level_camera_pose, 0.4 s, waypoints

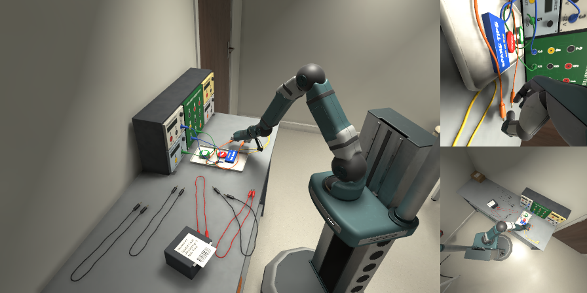R 117 829 1212, 13 76 64, -98 0 20, 11, tips 17 28 106, 17 66 108, 7 43 75. Base. Camera 857, 0 58 81, 100 0 0
R529707553513576564402500520011t500500500i500500500m500500500 B500500500

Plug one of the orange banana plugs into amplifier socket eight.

R530714553514576563402500521011
